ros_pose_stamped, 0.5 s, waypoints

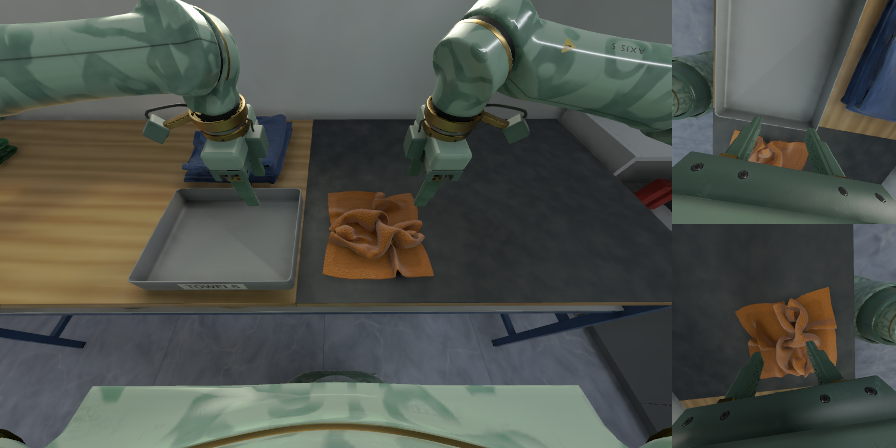R 456 -150 174, 9 0 -100, -100 0 -9, 60. L 456 147 175, 9 -1 -100, 100 0 9, 60. Base. Head 0 55. Camera 159 -1 473, 57 0 -82, 0 -100 0
right_pose: {position: {x: 0.4558, y: -0.1505, z: 0.1742}, orientation: {x: -0.707, y: 0.706, z: -0.029, w: 0.031}}
right_gripper: {position: 0.0598}
left_pose: {position: {x: 0.4561, y: 0.1474, z: 0.1749}, orientation: {x: 0.705, y: 0.708, z: 0.028, w: 0.033}}
left_gripper: {position: 0.0603}
base: {forward: 0.0000, left: 0.0000, turn_left: 0.000}
head: {pan: -0.001, tilt: 0.959}

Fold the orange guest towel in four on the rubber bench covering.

right_pose: {position: {x: 0.4557, y: -0.1501, z: 0.1743}, orientation: {x: -0.707, y: 0.706, z: -0.030, w: 0.031}}
left_pose: {position: {x: 0.4562, y: 0.1477, z: 0.1749}, orientation: {x: 0.705, y: 0.708, z: 0.028, w: 0.034}}
base: {forward: -0.0006, left: -0.0803, turn_left: 0.001}
